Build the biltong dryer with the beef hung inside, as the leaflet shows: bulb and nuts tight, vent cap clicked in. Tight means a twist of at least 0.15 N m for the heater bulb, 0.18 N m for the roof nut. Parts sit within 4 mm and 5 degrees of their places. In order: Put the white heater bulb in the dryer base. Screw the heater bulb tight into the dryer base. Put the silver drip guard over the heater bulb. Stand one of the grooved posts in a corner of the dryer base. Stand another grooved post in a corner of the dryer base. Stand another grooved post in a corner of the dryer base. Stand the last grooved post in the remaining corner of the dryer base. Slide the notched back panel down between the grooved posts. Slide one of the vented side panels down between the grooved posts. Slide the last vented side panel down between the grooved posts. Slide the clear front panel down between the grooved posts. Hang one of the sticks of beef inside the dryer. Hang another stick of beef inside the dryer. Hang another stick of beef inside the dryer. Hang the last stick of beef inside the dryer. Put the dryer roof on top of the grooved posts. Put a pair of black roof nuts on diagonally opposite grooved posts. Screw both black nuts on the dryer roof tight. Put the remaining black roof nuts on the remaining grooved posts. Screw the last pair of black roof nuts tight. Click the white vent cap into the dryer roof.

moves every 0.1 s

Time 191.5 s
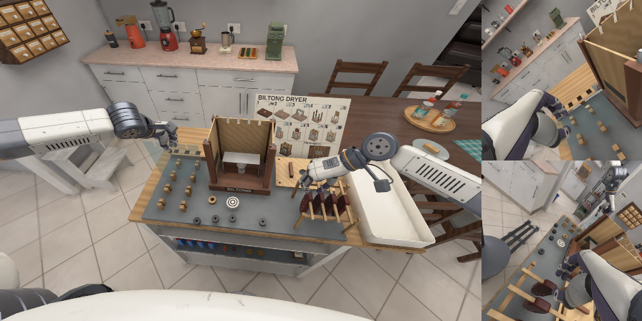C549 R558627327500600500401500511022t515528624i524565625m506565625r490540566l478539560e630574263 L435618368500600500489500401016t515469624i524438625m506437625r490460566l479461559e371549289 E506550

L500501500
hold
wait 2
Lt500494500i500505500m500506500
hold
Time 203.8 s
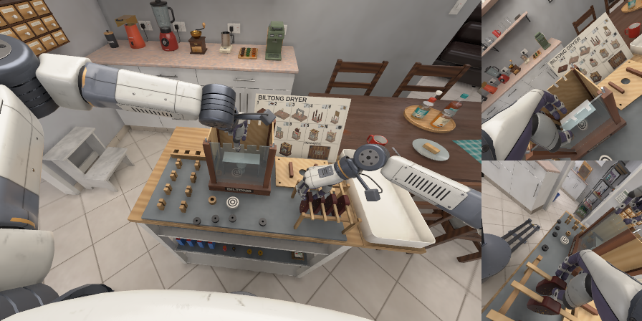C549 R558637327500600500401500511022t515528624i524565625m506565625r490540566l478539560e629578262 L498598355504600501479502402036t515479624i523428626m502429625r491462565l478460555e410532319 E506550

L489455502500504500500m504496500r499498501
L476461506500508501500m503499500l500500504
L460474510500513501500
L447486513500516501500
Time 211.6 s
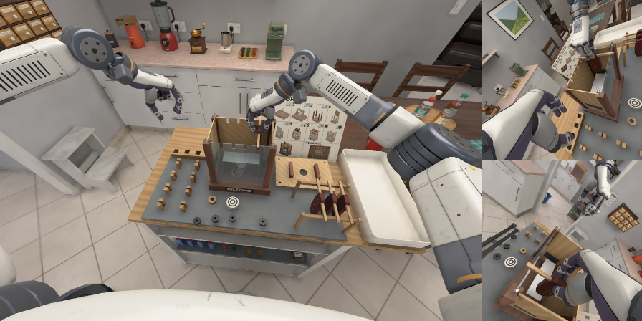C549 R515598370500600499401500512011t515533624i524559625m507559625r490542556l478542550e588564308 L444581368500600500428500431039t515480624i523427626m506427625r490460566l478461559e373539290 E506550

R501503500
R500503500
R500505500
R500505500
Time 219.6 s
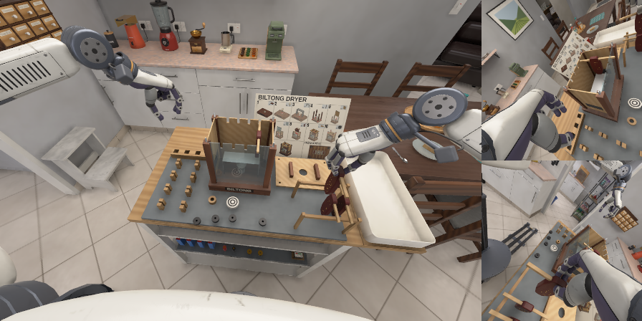C549 R568596326500600500401500512011t515534624i523560625m506560625r490541557l478541552e634564259 L444581368500600500428500431039t515480624i523427626m506427625r490460566l478461559e373539290 E506550

R500438501e498481512
R498438502 Le500497499
R489443508r499502499
R477452516
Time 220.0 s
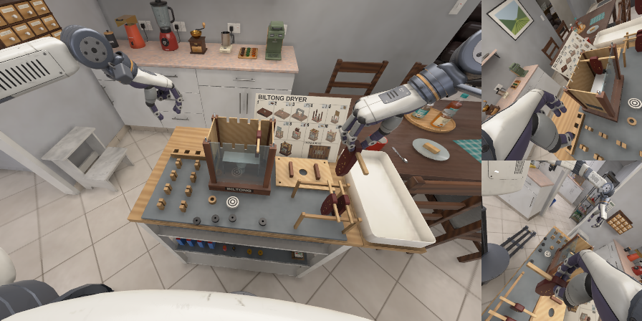C549 R567573327500600500401500512011t514534624i523560625m506560625r490542556l478542551e632556265 L444581368500600500428500431039t515480624i523427626m506427625r490460566l478461559e373538290 E506550

R464467525
R455481532
R450494535500500500500
R448498536
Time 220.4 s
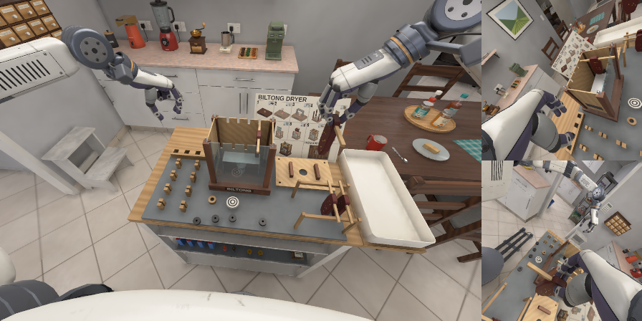C549 R551563338500600500401500511011t514534624i523560625m506560625r489543556l478542551e621553283 L444581368500600500428500431039t515480624i523427626m506427625r490460566l478461559e373538290 E506550

R449500535e462493540 Le500500500
R450499535e460491537
R450500535e457491534 Le500500500
R449500536e454492532
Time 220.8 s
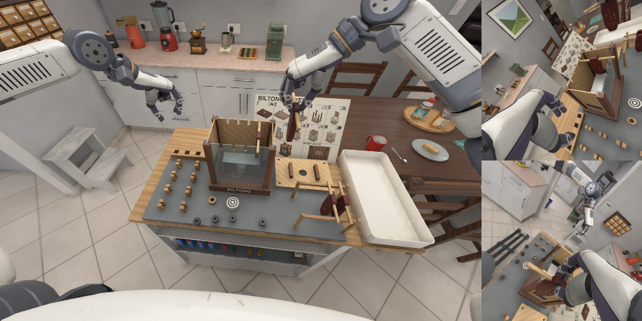C549 R531564352500600499401500511011t514534624i523560625m506560625r489543556l478542551e605550299 L444582368500600500427500431039t515480624i523427626m506427625r490460566l478461559e373539290 E506550

R450501536e451493529
R449499537e447490527
R452507534e450492522
R457518529
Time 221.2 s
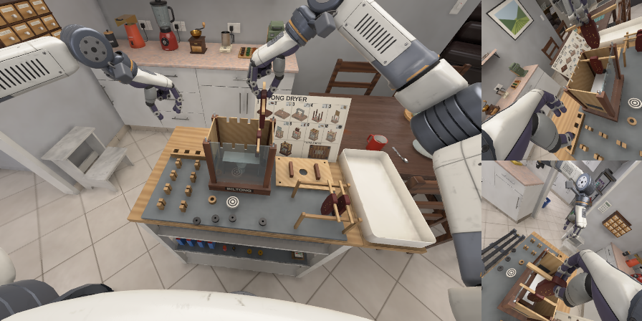C550 R512564365500600499401500511011t514534624i523560625m506560625r489543556l478542551e585546309 L444581368500600500428500431039t515480624i523427626m506427625r490460566l478461559e373538289 E506550

R471534521
R485547512
R497554505
R502556501
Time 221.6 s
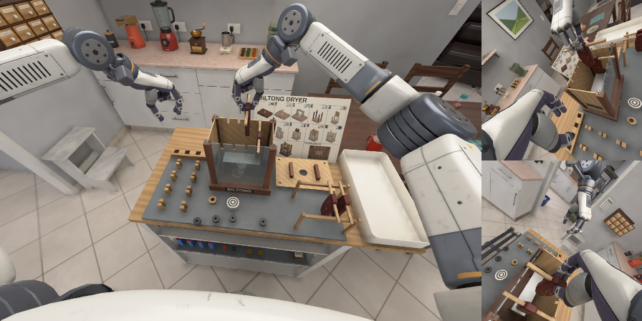C549 R504580371500600500401500511011t514534624i523560625m506560625r489543556l478542551e579554312 L444582368500600500427500431039t515480624i523427626m506427625r490460566l478461559e373539290 E506550

R502548499
R501535499e506517497
R499521499
R499509500
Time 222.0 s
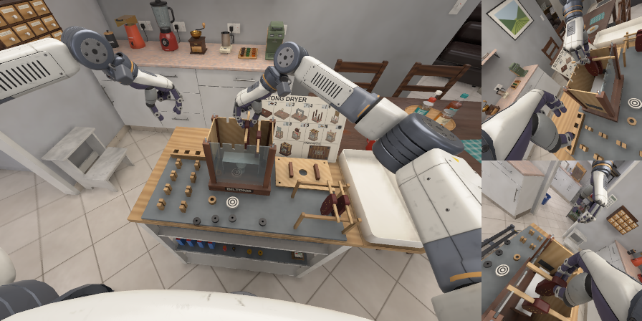C549 R504595371500600500401500512011t514534624i523560625m506560625r489543556l478542551e580561311 L444581368500600500428500431039t515480624i523427626m506427625r490460566l478461559e373538290 E506550

hold
hold
hold
R501501499
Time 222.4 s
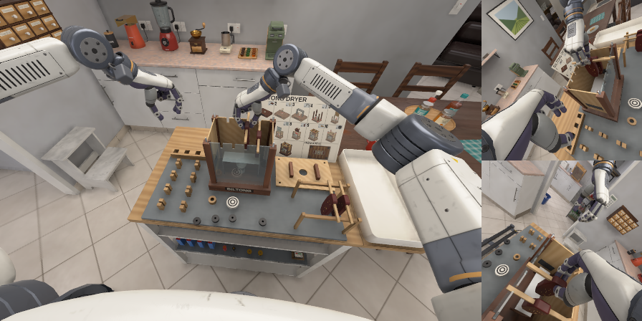C549 R504595371500600500401500512011t514534624i523560625m506560625r489543556l478542551e580562311 L444581368500600500428500431039t515480624i523427626m506427625r490460566l478461559e373538290 E506550

R501503499t501516495m500491496
R501505499
R501506499500501500500
R501505499
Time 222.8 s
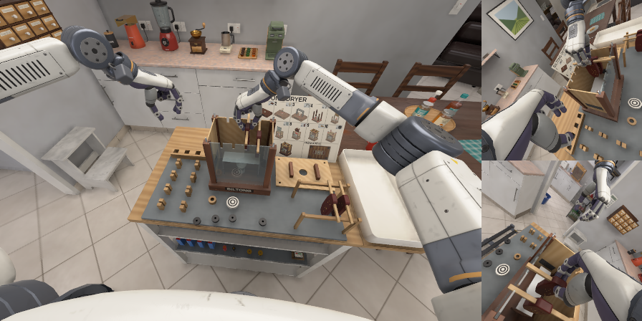C549 R505597371500600500401500512011t514533624i523559625m507560625r489543556l478542551e581563310 L444581368500600500428500431039t515480624i523427626m506427625r490460566l478461559e373538290 E506550

R500505499
R500503499
R500503499
R501502500
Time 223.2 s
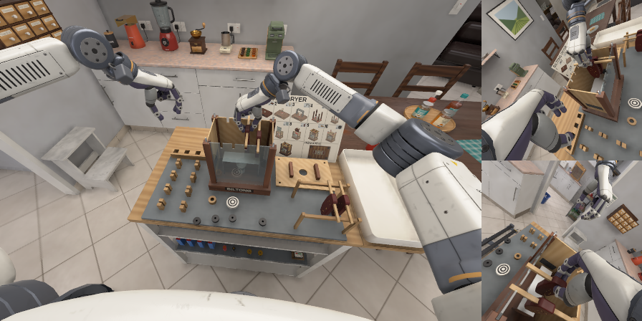C549 R505598370500600500401500512011t514533624i523559625m507560625r489543556l478542551e582564310 L444581368500600500428500431039t515480624i523427626m506427625r490460566l478461559e373538290 E506550

R501503500
R501503500
R500504500
R500505500
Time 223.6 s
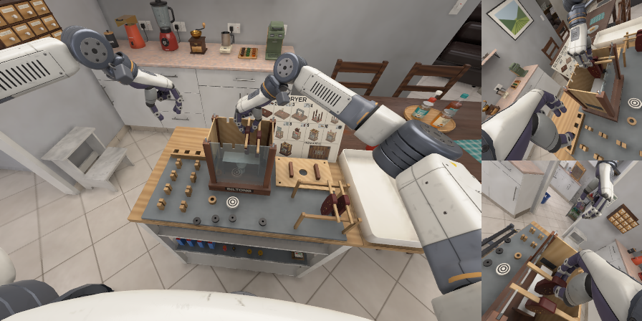C549 R505600370500600500401500512011t514533624i523559625m507560625r489543556l478542551e582564310 L444581368500600500428500431039t515480624i523427626m506427625r490460566l478461559e373538290 E506550

R500506500
R500507500
R500506500
R500506500
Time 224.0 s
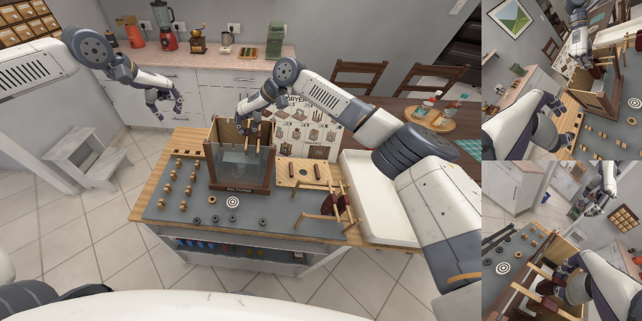C549 R505602371500600500401500512011t514533624i523559625m507560625r489543556l478542551e582566310 L444581368500600500428500431039t515480624i523427626m506427625r490460566l478461559e373538290 E506550

R500506500
R500505500
hold
hold
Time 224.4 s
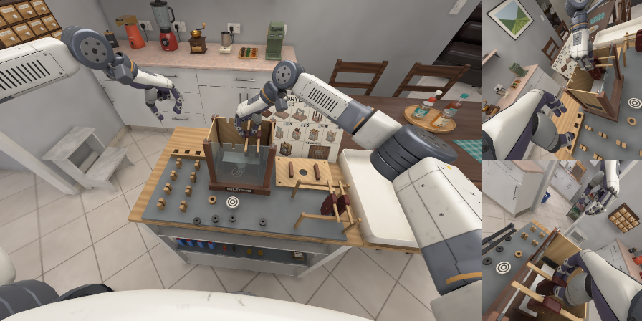C549 R505604371500600500401500512012t514533624i523560625m506560625r489543556l478542551e582567310 L444581368500600500428500431039t515480624i523427626m506427625r490460566l478461559e373538290 E506550

Rt501513496i499494498m499493497
Rt500504499i500498499m500498499
Rt500499500i500501500m500501500
Rt500497500i500503500m500503500
Rt500496500i500504500m500504500
hold
Rr500499502l500499501
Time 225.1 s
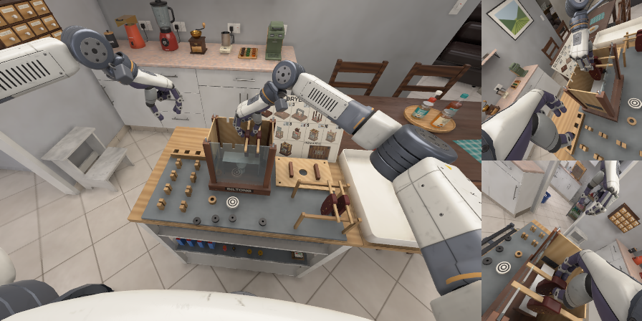C549 R505604371500600500401500512020t514529624i524563625m507564625r489543556l478542551e581567310 L444581368500600500428500431039t515480624i523427626m506427625r490460566l478461559e373538290 E506550

Ri500501500m500501500r501496504l501497503
R500499500i500501500r500499505l500499504
R500490500t501500500r500499503l501499503
R501477499r500501505l501500505
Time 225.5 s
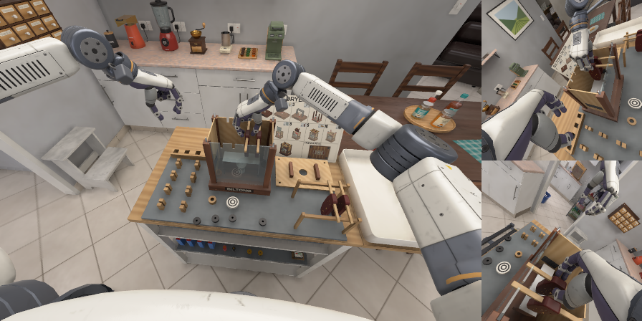C549 R505603371500600500401500512021t514528624i524565625m507565625r490541560l478540554e581566310 L444581368500600500428500431039t515480624i523427626m506427625r490460566l478461559e373538290 E506550

R505462497
R511455493l500500504e511477499
R526462484r500500502e528482491
R540479475e543492482
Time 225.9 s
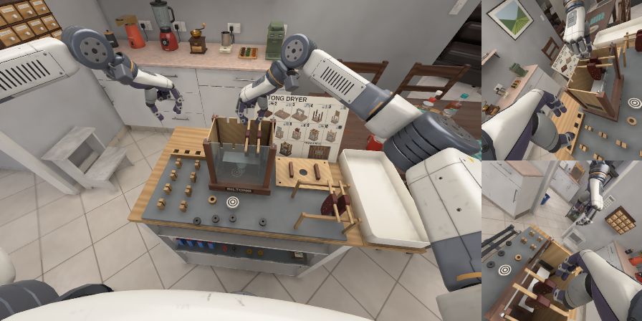C549 R509588368500600500401500512021t515528624i524565625m507565625r490541564l478539559e586559309 L444581368500600500427500431039t515480624i523427626m506427625r490460566l478461559e374538290 E506550

R552493469r500499501
R554498468r500499501
R554501468
R552501468
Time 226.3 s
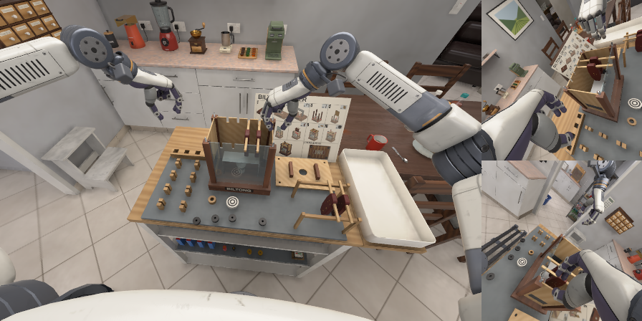C549 R528586356500600501401500513021t515528624i524565625m507565625r490540566l478539560e605560298 L444581368500600500427500431039t515480624i523427626m506427625r490460566l478461559e373538290 E506550

R552501467e543502462
R552500467
R553501467499499500500
R553501468
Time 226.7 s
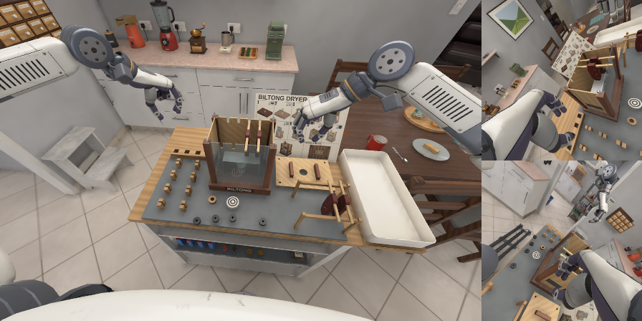C549 R549586343500600501401500512021t515528624i524565625m507565625r490540566l478539560e622561282 L444581368500600500428500431039t515480624i523427626m506427625r490460566l478461559e373538290 E506550

R553501468
R552501468e528496452
R550506469e525493451
R547513471e520494454
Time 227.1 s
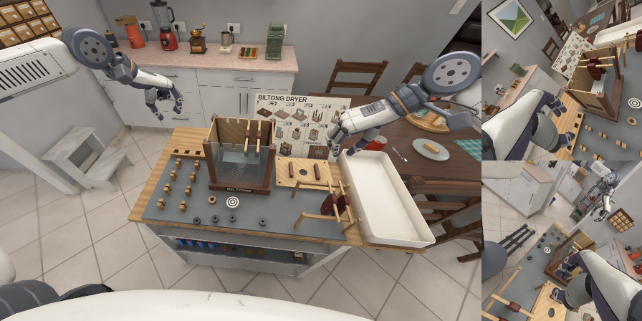C549 R569587331500600501401500512021t515528624i524565625m507565625r490540566l478539560e632561264 L444581368500600500428500431039t515480624i523427626m506427625r490460566l478461559e373538290 E506550

R533531480
R518547490500499500500
R506560497
R502562501
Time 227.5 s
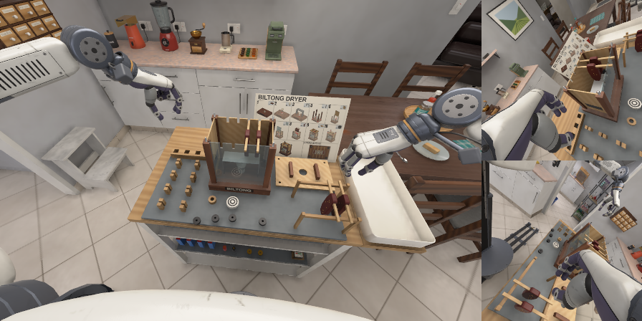C549 R578603325499600501401499511021t515528624i524565625m507565625r490540566l478539560e636563253 L444581368500600500428500431039t515480624i523427626m506427625r490460566l478461559e373538290 E506550

R499559501
R499554500
R500542499
R501529499
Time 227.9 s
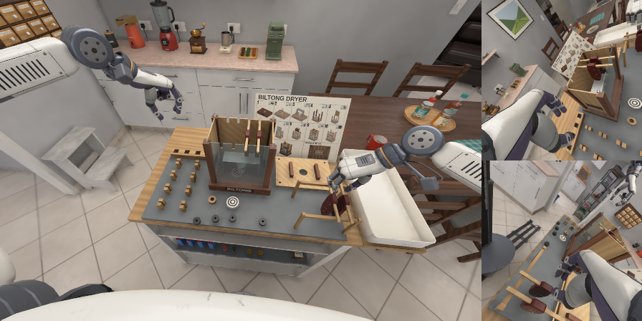C549 R578624325500600500401500511021t515528624i524565625m507565625r490540566l478539560e635569252 L444581368500600500428500431039t515480624i523427626m506427625r490460566l478461559e373538290 E506550

R500515500
hold
hold
hold
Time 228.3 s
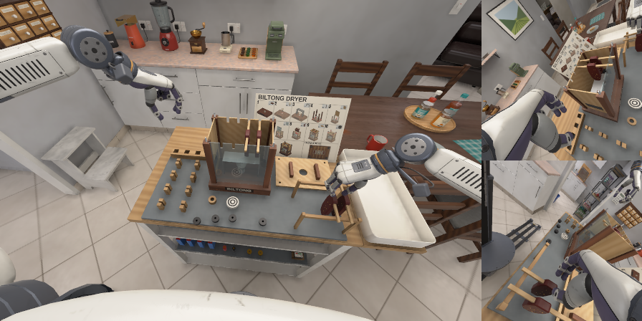C549 R578627325500600500401500511021t515528624i524565625m507565625r490540566l478539560e635570252 L444581368500600500428500431039t515480624i523427626m506427625r490460566l478461559e373538290 E506550

hold
R500510500
R499520499
R499525499499501500500e498504503
R500521500
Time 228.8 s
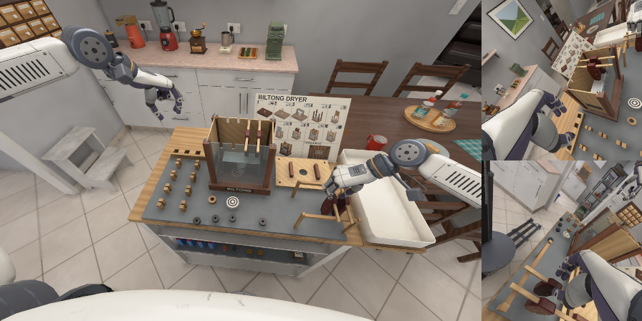C549 R578633325500600500401500511021t515528624i524565625m507565625r490540566l478539560e634572253 L444581368500600500428500431039t515480624i523427626m506427625r490460566l478461559e373538290 E506550

R500512500
hold
hold
R500500500
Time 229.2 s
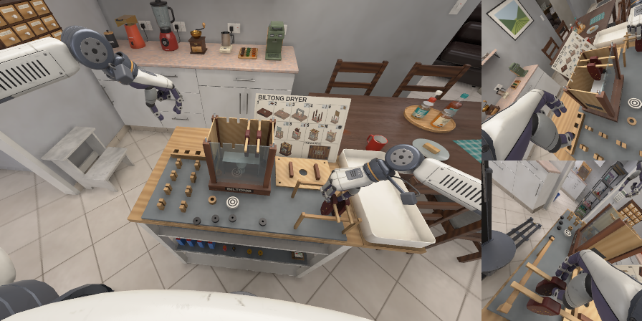C549 R578637325500600500401500512021t515528624i524565625m507565625r490540566l478539560e634572253 L444581368500600500427500431039t515480624i523427626m506427625r490460566l478461559e373538290 E506550

hold
Rt500505500i500495500m500495500
hold
Rt500505500i500495500m500495500
Rt500499500i500495500m500495500
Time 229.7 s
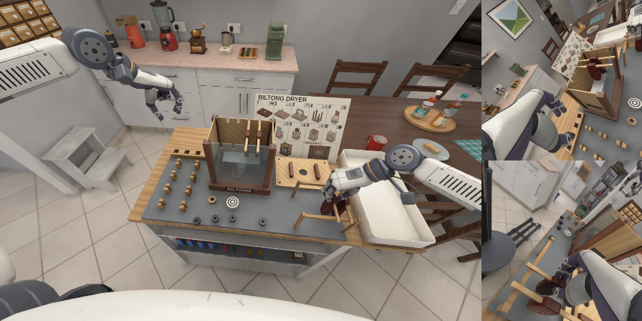C549 R578637325500600500401500512014t515532625i524561625m507561626r490540566l478539560e634572253 L444581368500600500428500431039t515480624i523427626m506427625r490460566l478461559e373538290 E506550

Rt500502500i500499500m500499500
Rt501509497i499497498m499497498r500500499l501500499
Rt501517495i499496498m499495497r500500497l501500497
Rt502519493i499493497m499493496
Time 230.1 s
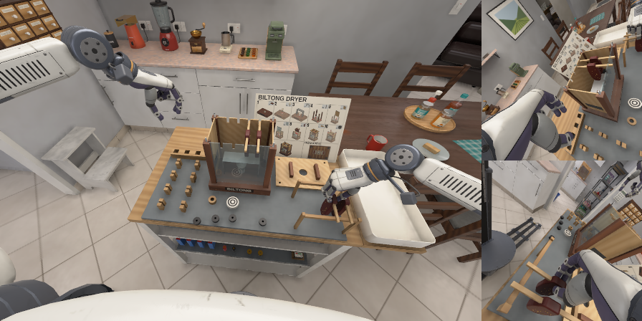C549 R578637325500600500401500512012t515533624i524560625m506560625r490540565l479539558e634572253 L444581368500600500428500431039t515480624i523427626m506427625r490460566l478461559e373538290 E506550

Rt501517494i499492497m500492496r500500497
Ri498491497r500500497l500500498
R500494500t501515495l500500498
R500484500r500500497l501501498
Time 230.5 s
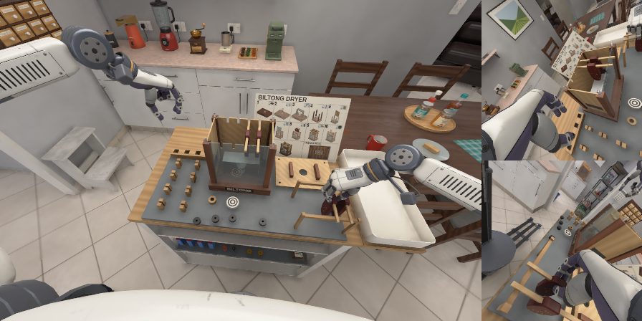C549 R578636325500600500401500512011t515534624i523560625m507560625r490540561l479540555e634572253 L444581368500600500428500431039t515480624i523427626m506427625r490460566l478461559e373538290 E506550

R500469500r500500497l501501498
R500455500
R500445500t501516495r500501497l500500498
R500441500
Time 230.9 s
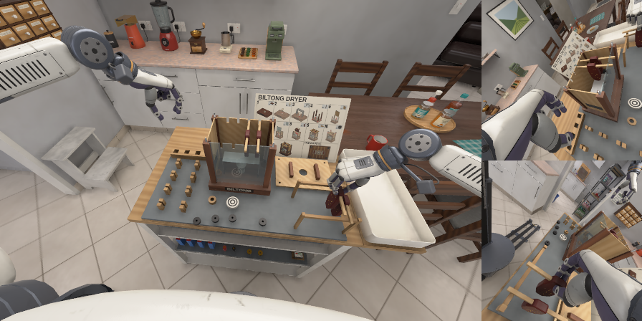C549 R578621325500600500401500512011t515534624i523560625m507560625r490540558l479541553e635568252 L444581368500600500428500431039t515480624i523427626m506427625r490460566l478461559e373538290 E506550

R500440500
R500441500r499501499l500501499
R500440500e500484507
R500440500e499482510
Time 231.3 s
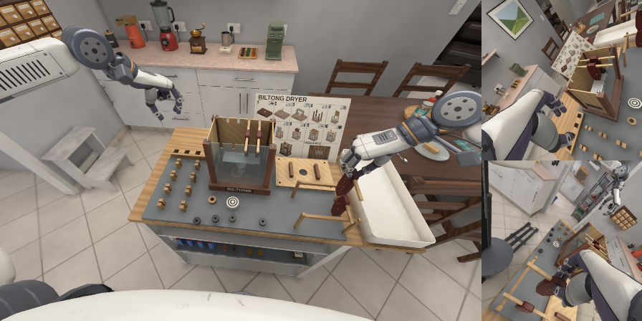C549 R578598325500600500401500512011t515534624i523560625m507560625r490542557l479541552e636562253 L444581368500600500428500431039t515480624i523427626m506427625r490460566l478461559e373538290 E506550

R499440500m499492497r500502499
R498441500
R492443505
R481448511
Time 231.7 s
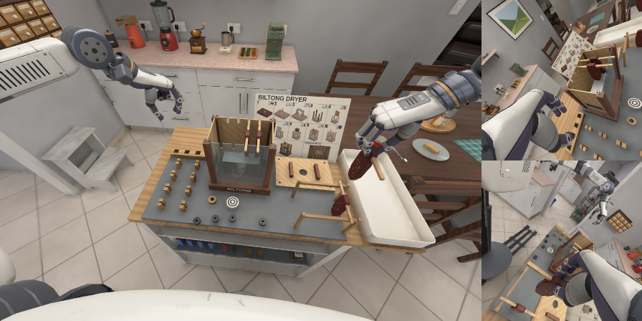C549 R577575325500600500401500512011t515534624i523560625m506559625r490543556l478541551e635556259 L444581368500600500428500431039t515480624i523427626m506427625r490460566l478461559e373538290 E506550

R468461519
R456477525
R449490529e474493546
R447497529e473493543
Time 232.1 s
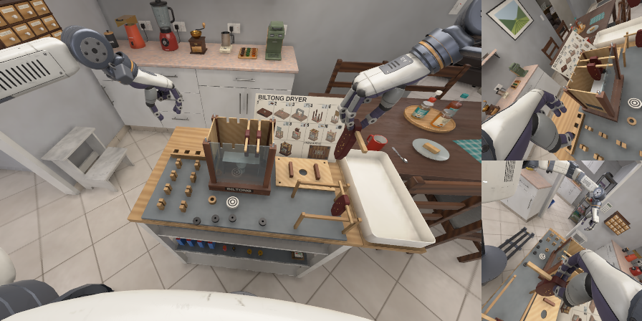C549 R562564334500600499401500512011t515534624i523560625m506559625r490543556l478541551e627553276 L444581368500600500428500431039t515480624i523427626m506427625r490460566l478461559e373538290 E506550

R448499529
R448500528
R448500529
R447500530
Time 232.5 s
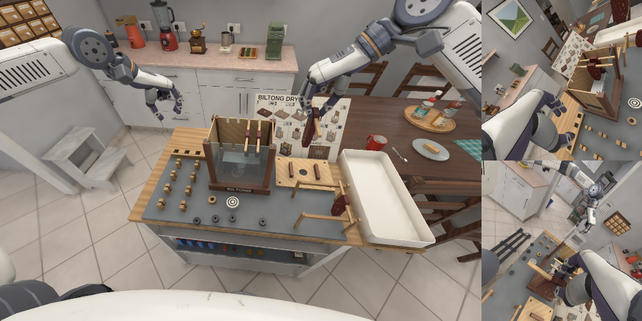C549 R542564345500600499401500512011t515534624i523560625m506559625r490543556l478541551e614551291 L444581368500600500428500431039t515480624i523427626m506427625r490460566l478461559e373538290 E506550

R447500530e459492533
R447499529e458489530
R448500529501500500500
R448499529
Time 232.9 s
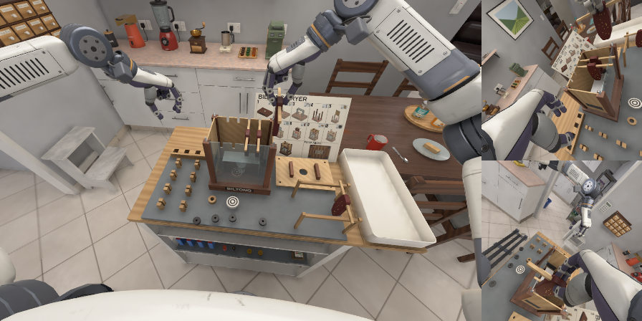C550 R521563357500600499401500512011t515534624i523560625m506559625r490543556l478541551e597547304 L444581368500600500428500431039t515480624i523427626m506427625r490460566l478461559e373538289 E506550

R448501529
R447500529
R451508528
R459521523t500516495e460501510
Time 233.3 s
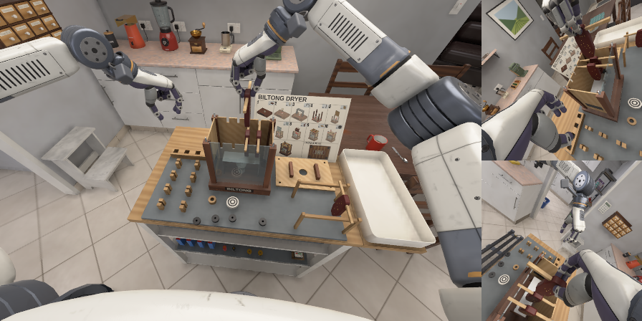C550 R501564368500600499401500511011t515534624i523560625m506559625r490543556l478541551e576545312 L444581368500600500427500431039t515480624i523427626m506427625r490460566l478461559e373538290 E506550

R473536516
R488547508
R499552503
R503553500
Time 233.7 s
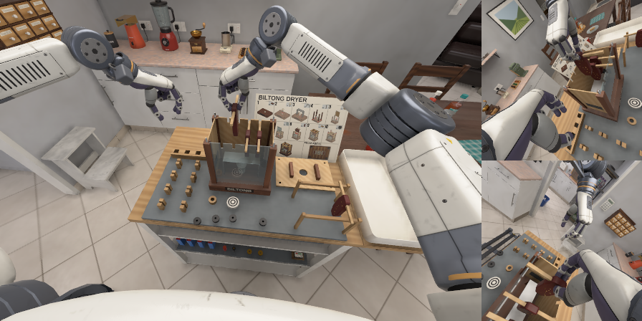C549 R494581372500600500401500512011t514533624i523559625m506560625r490543556l478541551e571553314 L444581368500600500428500431039t515480624i523427626m506427625r490460566l478461559e373538290 E506550

R502545500
R500534500
R499520500
Re503501499
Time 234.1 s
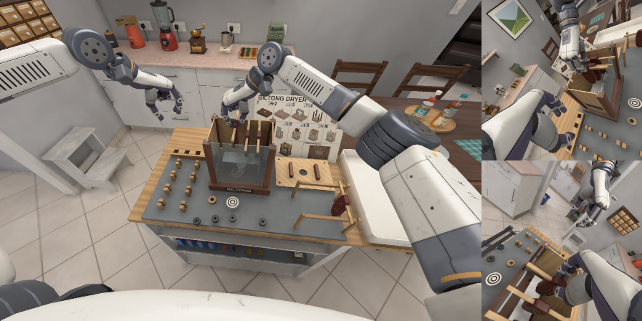C550 R494595372500600500401500512011t514533624i523559625m506560625r490543556l478541551e572561313 L444581368500600500428500431039t515480624i523427626m506427625r490460566l478461559e373538290 E506550

R500502499
hold
hold
hold
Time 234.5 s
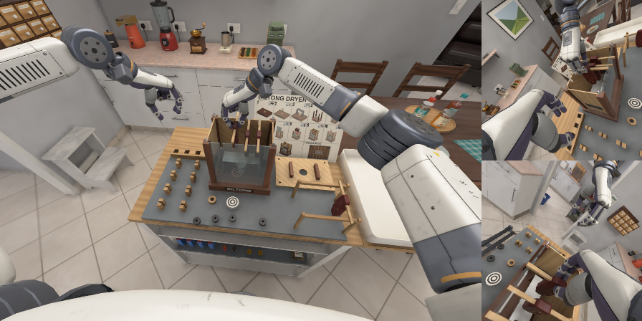C549 R494596372500600500401500512011t514533624i523559625m506560625r490543556l478541551e572560313 L444581368500600500428500431039t515480624i523427626m506427625r490460566l478461559e373538290 E506550

R500502500
R501504499
R501505499
R501505499
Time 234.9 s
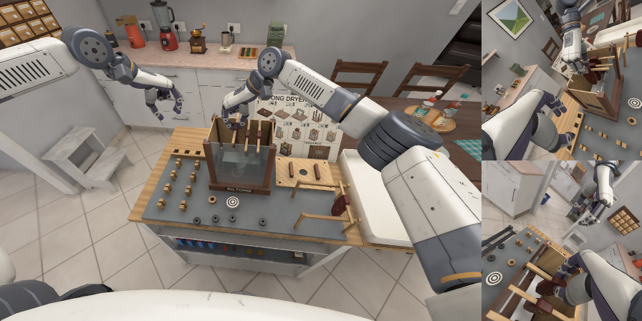C549 R495597372500600500401500512011t514533624i523559625m506560625r490543556l478541551e573561313 L444581368500600500428500431039t515480624i523427626m506427625r490460566l478461559e373538290 E506550

R500504499
R499503500
R500502500
R501502500
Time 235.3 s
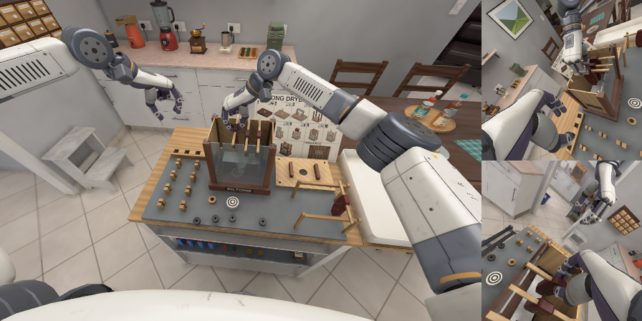C549 R495598372500600500401500512011t514533624i523559625m506560625r490543556l478541551e573562313 L444581368500600500428500431039t515480624i523427626m506427625r490460566l478461559e373538290 E506550

R502502500
R501503500
R500504500
R499505500
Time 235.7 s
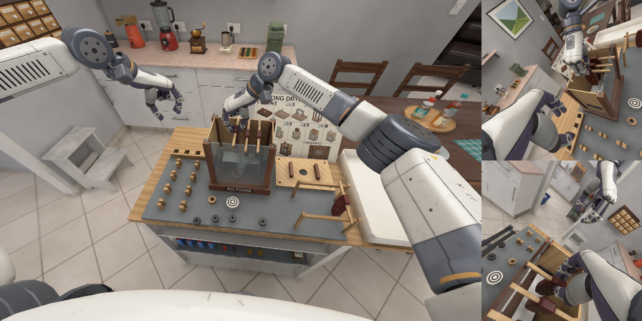C549 R495600372500600500401500512011t514533624i523559625m506560625r490543556l478541551e573563313 L444581368500600500428500431039t515480624i523427626m506427625r490460566l478461559e373538290 E506550

R499505500
R500506500
R500506500i499493498
R500506500
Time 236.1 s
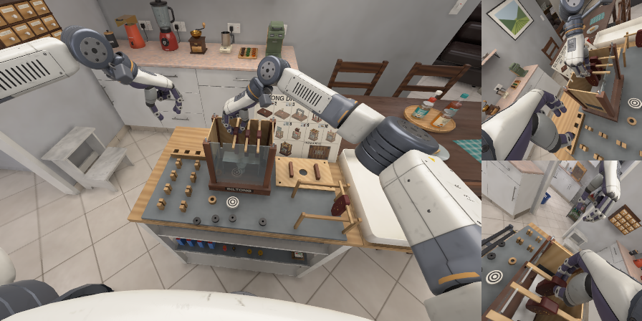C549 R495602372500600500401500512011t514534624i523560625m506560625r490543556l478541551e573564312 L444581368500600500428500431039t515480624i523427626m506427625r490460566l478461559e373538290 E506550

R500505499
R500505499
R500503500
hold
